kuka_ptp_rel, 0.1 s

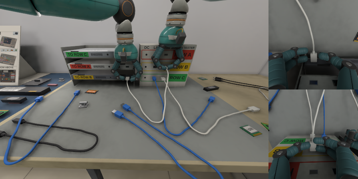R joints 94 49 -65 86 83 -89 -35, 561 -128 93, 6 3 -100, -4 100 3, 8, tips 0 -15 130, 12 8 130, -12 13 131. L joints 96 33 -71 76 79 -85 -31, 562 30 44, 7 -2 -100, 7 100 -1, 25, tips 0 21 130, 12 -20 131, -12 -21 131. Torso joints 434. Base. Head 0 29. Camera 192 0 197, 88 0 -48, 0 -100 0

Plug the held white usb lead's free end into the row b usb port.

R: PTP_REL {A1 -0.17, A2 0.21, A3 0.03, A4 0.59, A5 -0.03, A6 0.02, A7 0.35}
R: GRIP(0.0)
R: SET_index({index_x 0.0, index_y 1.3, index_z 0.5})
L: GRIP(24.7)
